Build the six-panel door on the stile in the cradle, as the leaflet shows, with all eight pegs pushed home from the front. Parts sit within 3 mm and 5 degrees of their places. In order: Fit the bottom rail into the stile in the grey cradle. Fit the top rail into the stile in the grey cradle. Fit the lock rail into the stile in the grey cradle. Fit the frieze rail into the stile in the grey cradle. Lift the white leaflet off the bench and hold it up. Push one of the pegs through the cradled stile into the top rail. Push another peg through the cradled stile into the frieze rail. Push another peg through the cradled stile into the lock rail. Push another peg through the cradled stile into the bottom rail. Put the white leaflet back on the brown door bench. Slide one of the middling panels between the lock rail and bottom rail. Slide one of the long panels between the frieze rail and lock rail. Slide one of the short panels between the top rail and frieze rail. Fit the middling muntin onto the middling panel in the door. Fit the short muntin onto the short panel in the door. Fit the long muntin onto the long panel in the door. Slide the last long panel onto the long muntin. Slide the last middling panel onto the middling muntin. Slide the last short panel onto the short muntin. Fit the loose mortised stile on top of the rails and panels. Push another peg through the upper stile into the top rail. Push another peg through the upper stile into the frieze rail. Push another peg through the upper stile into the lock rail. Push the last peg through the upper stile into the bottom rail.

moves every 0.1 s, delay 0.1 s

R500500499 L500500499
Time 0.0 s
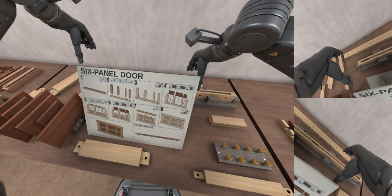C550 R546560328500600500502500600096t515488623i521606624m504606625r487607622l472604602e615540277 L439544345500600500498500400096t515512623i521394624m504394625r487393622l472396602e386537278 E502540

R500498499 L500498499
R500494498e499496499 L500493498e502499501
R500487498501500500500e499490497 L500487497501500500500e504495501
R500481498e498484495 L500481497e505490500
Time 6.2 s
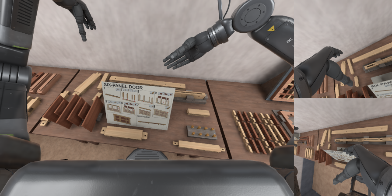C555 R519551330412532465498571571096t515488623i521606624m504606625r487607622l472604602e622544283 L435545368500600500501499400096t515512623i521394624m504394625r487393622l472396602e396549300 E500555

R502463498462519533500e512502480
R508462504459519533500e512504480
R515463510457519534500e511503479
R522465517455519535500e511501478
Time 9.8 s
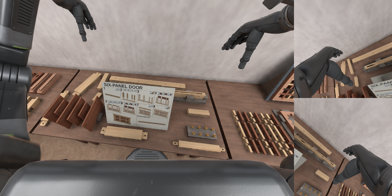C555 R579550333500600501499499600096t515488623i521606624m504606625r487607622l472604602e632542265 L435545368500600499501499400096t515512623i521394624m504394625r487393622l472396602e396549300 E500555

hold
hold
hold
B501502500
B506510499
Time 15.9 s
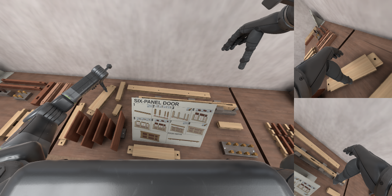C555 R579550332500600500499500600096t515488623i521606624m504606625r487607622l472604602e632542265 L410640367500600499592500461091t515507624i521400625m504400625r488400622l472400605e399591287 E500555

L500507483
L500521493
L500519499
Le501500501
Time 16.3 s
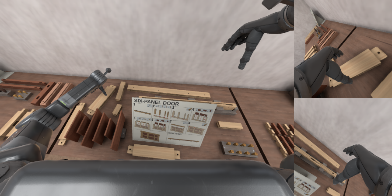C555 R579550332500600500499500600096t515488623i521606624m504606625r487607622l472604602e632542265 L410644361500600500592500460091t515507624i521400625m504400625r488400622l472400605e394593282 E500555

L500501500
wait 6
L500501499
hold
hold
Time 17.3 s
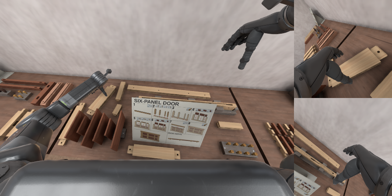C555 R579550332500600500499500600096t515488623i521606624m504606625r487607622l472604602e632542265 L410645361500600500592500460091t515507624i521400625m504400625r488400622l472400605e395593282 E500555

hold
L500511500
L501521500499500501500
L501531500
L500532501
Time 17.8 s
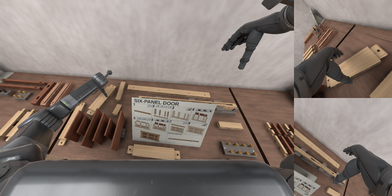C555 R579550332500600500499500600096t515488623i521606624m504606625r487607622l472604602e632542265 L410649361500600500592500460091t515507624i521400625m504400625r488400622l472400605e396594282 E500555

L500529500
L499521499
L499512499
L500506499
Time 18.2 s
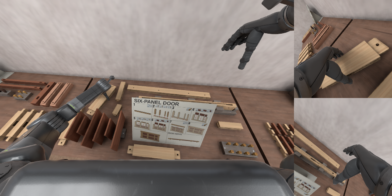C555 R579550332500600500499500600096t515488623i521606624m504606625r487607622l472604602e632542265 L410659362499600499592500460091t515507624i521400625m504400625r488400622l472400605e399598281 E500555

hold
hold
Lt500497500i500503500m500503500r500503500
Lt500494500i500505500m500505500r500505500l500502501
Li500505500m500505500r500505500
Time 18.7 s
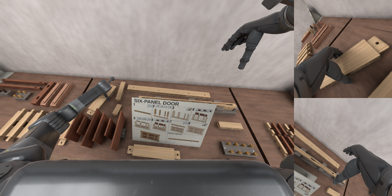C555 R579550332500600500499500600096t515488623i521606624m504606625r487607622l472604602e632542265 L410661362499600499592500460090t515506624i521401625m504401625r488400622l472400605e400599281 E500555

Lt500495500i500505500m500505500r500505500
Lt500495500i500505500m500505500r500505500l501502501
Lt500495500i500505500m500505500r500505500
L500501500t500495500i500499500m500505500r500505500l500502501
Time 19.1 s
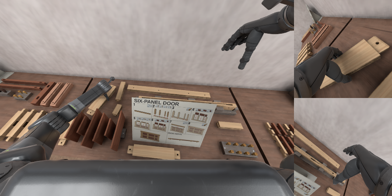C555 R579550332500600500499500600096t515488623i521606624m504606625r487607622l472604602e632542265 L410661361499600499592500460076t515499624i521408625m504407625r488407621l472402606e400598281 E500555

Lt499500500i500498500m500505500r500505500l500504502
Lt500489500i500506500m500502500r500501500l500508503
Lt501477499i500513500m500504499r500502500l500508502
Lt501468497i500517500m500507500r500504500
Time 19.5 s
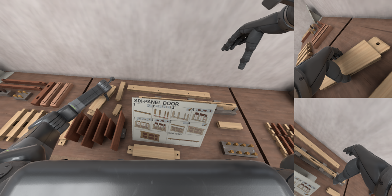C555 R579550332500600500499500600096t515488623i521606624m504606625r487607622l472604602e632542265 L410661362499600499592500460073t515497624i521408625m504411625r488411621l472406607e400598281 E500555

Lm500508499
Lt501469496i499517499m500510499l500503501
Lr500505500
Lt500470496i500518499
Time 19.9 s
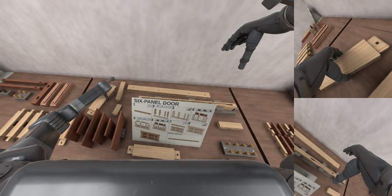C555 R579550332500600500499500600096t515488623i521606624m504606625r487607622l472604602e632542265 L410661362499600499592500460068t516494624i521411625m504410625r487411621l472412609e400599281 E500555

Ll501501500
hold
hold
R483495512500502504500t500505501i500495501m500494500r500494500l500496502 L499487500e494493501
R466489526499505508500t500511501i500489501m500489500r500489500l500492504 L500473500501500500500e489489501
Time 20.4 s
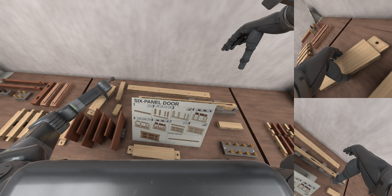C555 R579550333500600500499500600096t515488623i521605624m504606625r487606622l472604602e632542265 L410661362499600499592500460068t516494624i521411625m504411625r487411621l473413609e400599281 E500555

R459484533498508512500t500511501i500488501m500488500r500488500l500493504 L500459503503501500500e486486501
R462483532497509514500t500512500i500488500m500488500r500488500l500495502 L503453505506502500500e487486500
R466482529498510516500t500512500i500489500m500488500r500488500l501494503 L508448511510505500500e489486502
R468483528498510517500t500512500i500489500m500488500r500488500l501492503 L514449517513507501500e493488504
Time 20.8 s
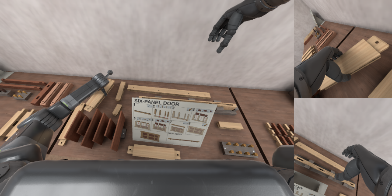C555 R562543346482598497510505599072t515503624i521589626m504591625r488591622l472595607e623539281 L411644363499600506591503458068t516494624i521411625m504411625r487411621l473413609e395594281 E500555

R470484528497510517500t500502500i500501500m500499500r500495500l500491502 L519453520515508501500t498470496r501505500l500502500e497491505
R469484528496510517500t500512500i500495500m500498500r500495500l500490501 L521453520517509501500e498491505
R469485528496509517500t500501500i500498500m500497500r500498500l500499500 L523455517517510501500e498492504
R468486528496508517500t500503500i500496500m500495500r500497500l500496500 L525456514517510502500e498493504
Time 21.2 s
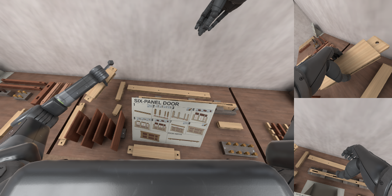C555 R550537356461592496521513597059t515511625i521584626m504585625r488582622l472585609e613535292 L417626371499597524586513451068t515494624i521411625m504411625r488411621l473413609e393589283 E500555

R467487530495508517500t500501500i500498500m500499500r500498500l500497500 L527457510517510502500e499494503
R466488530494508517500t501519497i500490499m500496499 L527458507517510501500l499502501e499495502
R463490531493508516500t500501500i500498500m500498500 L527459505517511501500e499496501
R460492532492507516500m500498500 L529460502517511502500e499497502
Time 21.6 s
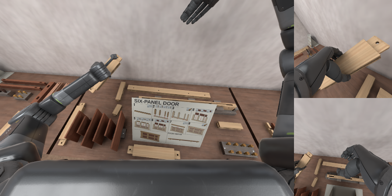C555 R534530370438578494527528592039t516524624i521575625m504579625r488579622l472581609e602534301 L429607378502587549577530443068t515494624i521411625m504411625r488411621l472413609e393587284 E500555

R456495532492506515500 L530460499516511502500e498496502
R454500529492506514500 L531460498516512501500t500469496l500501500
R452507523492505511500 L531459496516512501500
R452515516492503509500 L532459494516512501500
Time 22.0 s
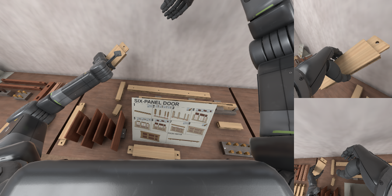C555 R515528383423563491527545585048t515516625i521578626m504578625r488579622l472581609e584531310 L442589379510574567566545440068t515494624i521411625m504411625r488411621l472414609e392585285 E500555

R457521506495502505500 L533458493516511501500e504495507
R465522499 L533457494515510501500e506493510
R480514496 L533455496513509501500e509492513
R492506497 L531457498510509500500e511491515
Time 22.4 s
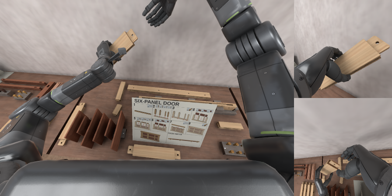C555 R498536385419557489526552581048t515516625i521578626m504578625r488579622l472581609e572534314 L456572377519558579556559442068t515494624i521411625m504411625r488411621l472413609e394584288 E500555

L520472499506505500500
L508489499503502500500
hold
hold
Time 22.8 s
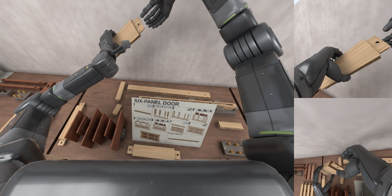C555 R497537385419557489526552581048t515516625i521578626m504578625r488579622l472581609e571535314 L463562378524552582552564444068t515494624i521411625m504411625r488411621l472413609e397581292 E500555

Lt501469496m501509499
hold
L500499499
hold
hold
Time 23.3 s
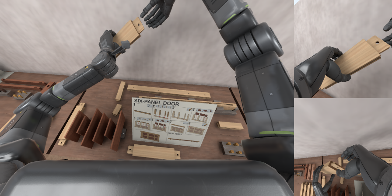C555 R497536385419558489526552581048t515516625i521578626m504578625r488579622l472581609e571535314 L463562378524552582552564444068t515494624i521411625m504411625r488411621l472413609e397581292 E500555

hold
hold
hold
R502500498 L501500498
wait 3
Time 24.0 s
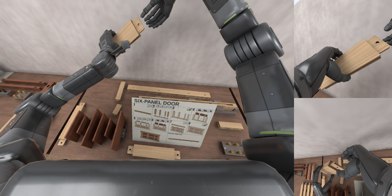C555 R497536385419558489526552581048t515516625i521578626m504578625r488579622l472581609e572535314 L463562378524552582553564444068t515494624i521411625m504411625r488411621l472413609e397581292 E500555

R494502496 Lt502469496i499517499r500505500l501501500
R487506493500501499500
R477514492 L500499498
R471519494
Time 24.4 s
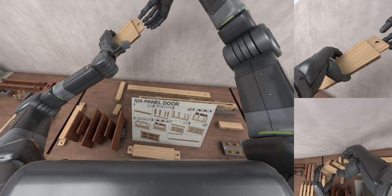C555 R494538383419558490527552581048t515516625i521578626m504578625r488579622l472581609e571536314 L463562378524552582552564444068t516494624i520411625m504411625r487411621l473414609e397581292 E500555

R472521496e490507502
R477517496e491505502
R486511496
R492506497
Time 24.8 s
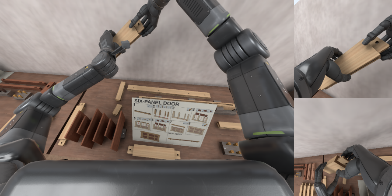C555 R483546382419558490527552581048t515516625i521578626m504578625r488579622l472581609e567539315 L463562378524552582553564444068t516494624i520411625m504411625r487411622l473414609e397581292 E500555

Ll499502500
hold
hold
Rt500505500i500494500m500495500r500495500l500496500 Ll500500501
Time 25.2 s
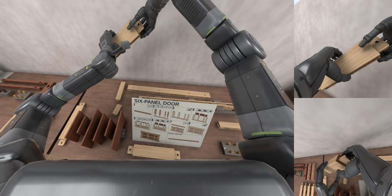C555 R482547382419558490527552581048t515516625i521578626m504578625r488579622l472581609e565540316 L463562378524552582553564444068t516494624i520411625m504411625r487411622l472415609e397581292 E500555

hold
Rt500505500i500494500m500495500r500495500l500496500
Rt500504500i500494500m500495500r500495500l500496500
Rt500504500i500494500m500495500r500495500l500496500 Ll501500500
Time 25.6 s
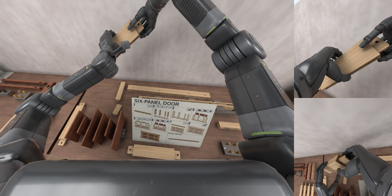C555 R482547382419558490527552581038t515520625i521572626m504574625r488574622l472577609e565540316 L463562378524552582553564444068t516494624i520411625m504411625r487411622l472414610e397581292 E500555

Rt500504500i500494500m500495500r500495500l500495500
Rt500505500i500494500m500495500r500495500l500495500
Rt500505500i500493500m500495500r500495500l500495500
Rt500501500i500499499m500495500r500495500l500495500
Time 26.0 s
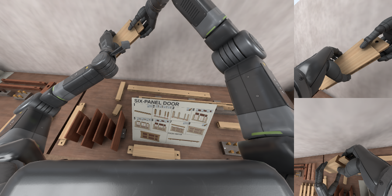C555 R482547382419558490527552581026t515525625i521565626m504566625r488567622l472570609e565540316 L463562378524552582553564444068t516494624i520411625m504411625r487411622l473413610e397581292 E500555

Rt500502499i500496499m500499500r500494500l500494500
Rt501514497i500492498m500499499r500494500l500492500
Rt502525492i499487496m500496498r500497499
Rt503532488i499484494m500494497r500495498 Lt500470496
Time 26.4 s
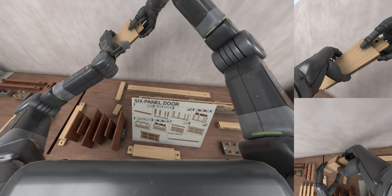C555 R482547382419558490527552581024t515525625i521563626m504565625r487563623l472562610e565540316 L463562378525552582552564443068t516494624i520411625m504411625r487411622l473413610e397581292 E500555

Rt503531489l501497499
Ri499483494m500494498
Rr501495498
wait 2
Lt500477498i500513500m500507499r500503500
Lt500492500i500504500m500502500r500501500
Lt500501500i500499500m500499500r500499500l500499500
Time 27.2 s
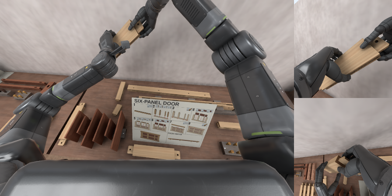C555 R482547382419558490527551581023t515526625i520563626m504564625r487563622l472561609e566540316 L463562378525553581552563443069t515494624i520411625m504411625r487411622l473414610e397581292 E500555

Lt500501500i500499500m500498500r500498500l500498500
Lt500501500i500498500m500498500r500497500l500498500
Rt500530489r500497499 Li500497500m500497500r500497500l500498499
Lt500505500i500494500m500494500r500495500l500494498
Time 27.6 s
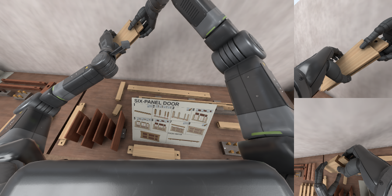C555 R482547382419558490527552581023t517526625i520564626m504563625r488562621l472560609e565540316 L463562378524552582552564444075t515499624i520409625m504409625r487408622l473411609e397581292 E500555

Lt500507500i500494500m500494500r500494500l500492497
L501501499m500497500r500496500
Li501499500l499496498
Ll499498499
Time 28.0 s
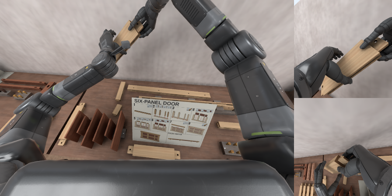C555 R482547382420559490528552581023t516526625i520564626m504563625r487562621l472560609e565540316 L463562378524552582553564444088t515506624i520403625m504403625r487403622l473404607e397581292 E500555

Rt500530489i501482494l499500500 Lt499498501
hold
Lt499497501
L500500499
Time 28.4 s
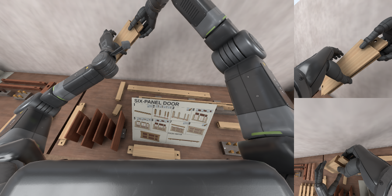C555 R482547382420559490528551581023t516526625i521564626m504563625r487562621l472560609e565539316 L463562378524552582552564444087t515506624i521403625m504403625r487403622l473405607e397581292 E500555

Lt500497500
hold
Lt500497500
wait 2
Rt499530489i499483494l501499500 L497494489
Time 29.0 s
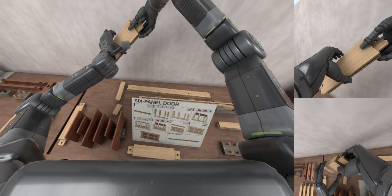C555 R482547382420559490528552581023t516526625i522564626m504563625r487562621l471560609e565539316 L463562378524552582552564444085t515503624i521403625m504403625r487403622l473405607e397581292 E500555

L494487478
L491481469
R501500496501500500500 L489481467499501501500t500499500e484488492
R504503488503497495500 L484490474495503502500t500501500e477485486
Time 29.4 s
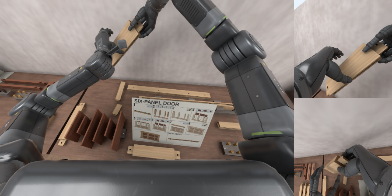C555 R482547382420559490528552581023t515526625i522564626m504563625r487562621l472561609e565540315 L461558372524552582553564444084t515502625i521403625m504403625r487403622l473405607e394580290 E500555

R507506480504493490500 L477504484490505504500e472484479
R508504476506491487500 L468519496486506506500e467484471
R507503476506491486500 L463529505484507507500e468484468
R506502477507490485500 L460529510484506507500e473482470
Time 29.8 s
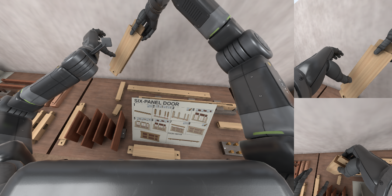C555 R484549376428569488527543586023t515526625i522564626m504564625r487563621l472561609e569539315 L451558364526563573546559433085t515503625i521403625m504403625r487403622l473405607e383574282 E500555

R506504479506490485500 L461525511483506508500
R507506479506490485500 L462518509483505508500
R507510479506490485500 L464512507483504509500
R508513479506490485500 L465503504483503509500
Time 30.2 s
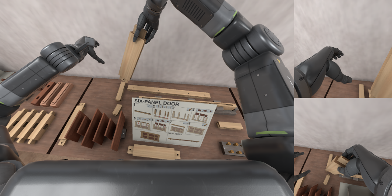C555 R487552367446583487523530593023t515526625i522564626m504564625r487563621l472561609e572536314 L435570367524581554534545417085t515503625i521403625m504403625r487403622l473405607e374567272 E500555

R509516478505490485500 L466497502483503509500
R509521478505490484500 L467489499483502509500
R509525478506490484500r501496499l502498499 L468483497483501509500
R509529479505490485500 L469477494483500509500
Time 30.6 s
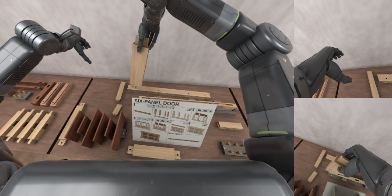C555 R491559359468594488514517597023t515526625i522564626m504564625r487563622l472561609e574535314 L420569368515594532526527407085t515503625i521403625m504403625r487403622l473405607e373560272 E500555

R509533481505491486500e506504499 L467473492483500508500
R507538486503493489500m501495498l501499500e504508500 L464472492484499508500
R504538492502496493500e502512501 L463476493485499507500
R501525496501498497500 L475486495491499505500
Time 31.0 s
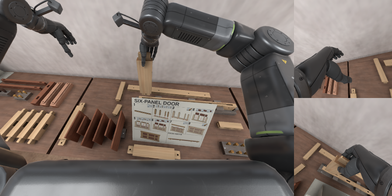C555 R495570352487599492505508599023t515526625i522564626m504564625r488563622l472561609e576537313 L408560365506599511524509403085t515503625i521403625m504403625r487403622l473405607e375552277 E500555

hold
hold
R501499499
L501500499500500500500
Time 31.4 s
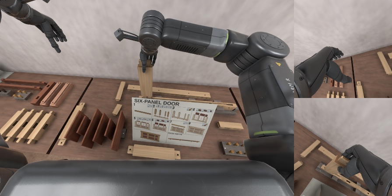C555 R495579351491599493503507600023t515526624i522564626m504564625r488563622l472562609e577539314 L399555363500600500525500403085t515503625i521403625m504403625r487403622l473405607e376549279 E500555

hold
hold
hold
R496502501500502500500
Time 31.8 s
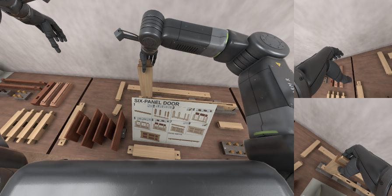C555 R495579351491599493503507600023t515526624i522564626m504564625r488563622l472562609e577539314 L399555363500600500525500403085t515503625i521403625m504403625r487403622l473405607e376549279 E500555

R492505504500503500500
R493506503t501530489m500495499
R498505501
R501505499
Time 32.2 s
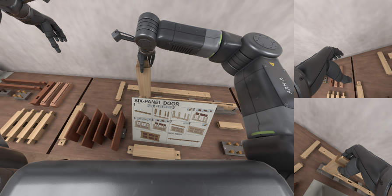C555 R493580353491599493506507600023t515526624i522564626m504564625r488563622l472562609e574540314 L399555363500600500525500403085t515503625i521403625m504403625r487403622l473405607e377549279 E500555

R501506498
R501506499
hold
hold
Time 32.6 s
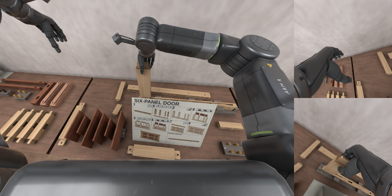C555 R493583353491599493506507600023t515526625i522564626m504564625r488563622l472562609e574541315 L399555363500600500525500403085t515503625i521403625m504403625r487403622l473405607e376549279 E500555

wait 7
R501498499t502530489m500495498r500495498l502498499
hold
hold
Rl501500500
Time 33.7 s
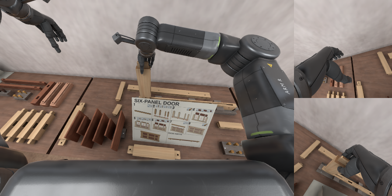C555 R493582353491599493506507600023t515526625i522564626m504564625r487563622l473561609e574541314 L399555363500600500525500403085t515503625i521403625m504403625r487403622l473405607e376549279 E500555

hold
R502503498
R504508497500500501500
R506512497501500502500t502530489i498482494l499500500
R507513497501500502500
R506513497501500502500
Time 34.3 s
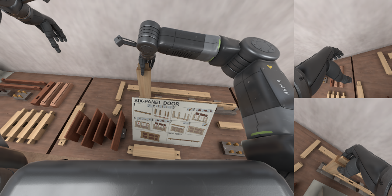C555 R494584352490599494506507600023t515526625i522564626m504564625r487563622l474562609e575543314 L399555363500600500525500403085t515503625i521403625m504403625r487403622l473405607e376549279 E500555

R505512497
R503508498501500501500
R502504498
hold
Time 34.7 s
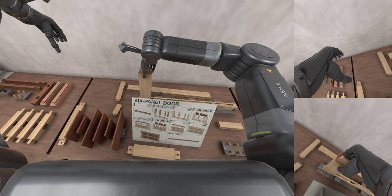C555 R496589352488599495505506600023t515526624i521564626m504564625r487563622l472562609e578546314 L399555363500600500525500403085t515503625i521403625m504403625r487403622l473405607e376549279 E500555

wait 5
Rt501516496i500491497m500498499r501498499
Rt499500500i500499500m500499500r500499500
Rt500499500i500501500m500501500r500501500l500501500
Rt500499500i500502500m500502500r500502500l500502500
Rt500499500i500502500m500503500r500503500l500503500
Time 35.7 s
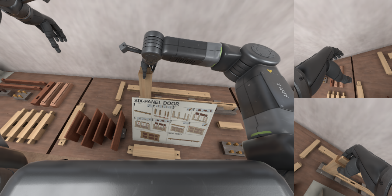C555 R496589352488599496505505600026t515524625i521565626m504564625r487563622l472562609e579546314 L399555363500600500525500403085t515503625i521403625m504403625r487403622l473405607e376549279 E500555

Rt500498500i500503500m500503500r500503500l500504500
Rt500494499i500509499m500508500r500509500l500511500
Rr500509500l500512500
Rt500497500i500505500
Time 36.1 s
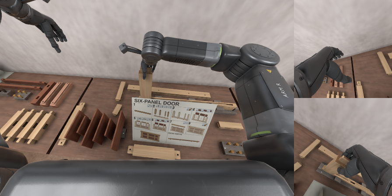C555 R496590352488599495505505600033t515522625i521570626m504569625r487569622l472568609e578547314 L399555363500600500525500403085t515503625i521403625m504403625r487403622l473405607e376549279 E500555

Ri500501500l500503500
Rt500501500
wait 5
R501501499
hold
hold
R501489499 L494516486499506501500t500496500i500505500m500505500r500505500l500504502
